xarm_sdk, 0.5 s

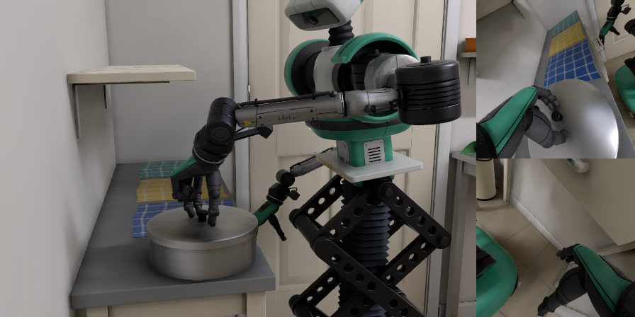R 193 -256 604, -16 -4 -99, 97 17 -17, 96, tips 15 -12 123, 21 106 124, 4 106 125, -13 107 122, -28 104 102. L 441 327 910, 0 -1 -100, -41 91 -1, 49, tips 15 -14 124, 24 -78 125, 6 -78 125, -10 -41 65, -22 -39 59. Base. Camera 507 1237 1211, -14 -97 -21, -99 15 -2
right.set_servo_cartesian([192.6, -256.0, 603.6, -170.3, 0.5, 100.0])
right.set_gripper_position(850)
right.move_thumb(15.0, -12.1, 123.1)
right.move_index(21.1, 105.7, 124.2)
right.move_middle(4.0, 106.3, 125.3)
right.move_ring(-12.5, 106.7, 121.6)
right.move_little(-28.1, 104.4, 102.2)
left.set_servo_cartesian([441.0, 326.5, 909.6, -179.7, 0.0, -155.5])
left.set_gripper_position(437)
left.move_thumb(15.1, -13.5, 124.2)
left.move_index(23.7, -78.1, 125.1)
left.move_middle(6.3, -77.7, 125.1)
left.move_ring(-9.8, -40.6, 65.2)
left.move_little(-21.7, -39.1, 59.1)
base.move(0.0, 0.0, 0.0)

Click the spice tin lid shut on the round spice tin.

right.set_servo_cartesian([192.6, -256.1, 603.6, -170.3, 0.5, 100.0])
right.move_thumb(14.9, -12.0, 123.1)
left.set_servo_cartesian([441.0, 326.7, 919.8, -179.6, 0.0, -155.6])
left.set_gripper_position(415)
left.move_thumb(14.9, -15.0, 124.2)
left.move_index(23.7, -77.7, 125.1)
left.move_middle(6.3, -77.8, 124.8)
left.move_ring(-9.8, -40.6, 66.2)
left.move_little(-21.5, -39.0, 60.0)
base.move(-0.1, 0.2, 0.0)
